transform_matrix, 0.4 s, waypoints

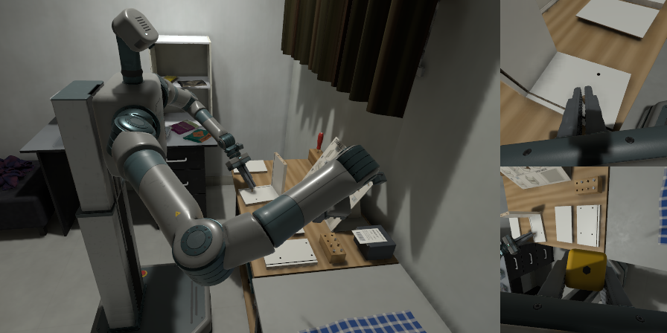R 568 -410 391, 0 54 -84, -14 -83 -53, 42. L 507 235 52, 45 -54 -71, -76 -65 0, 6. Base. Camera 263 -1051 909, 15 86 -50, 99 -15 4
right matrix: 0.990 -0.140 0.003 0.568 -0.120 -0.834 0.539 -0.410 -0.073 -0.534 -0.842 0.391; gripper: 0.042
left matrix: 0.461 -0.762 0.455 0.507 -0.538 -0.647 -0.540 0.235 0.706 0.004 -0.708 0.052; gripper: 0.006
base: 0.000 0.000 0.000

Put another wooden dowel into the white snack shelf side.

right matrix: 0.990 -0.141 0.003 0.569 -0.120 -0.833 0.540 -0.410 -0.073 -0.535 -0.842 0.391; gripper: 0.032
left matrix: 0.456 -0.764 0.457 0.507 -0.542 -0.645 -0.538 0.235 0.706 -0.002 -0.708 0.043; gripper: 0.000
base: 0.000 -0.001 -0.001
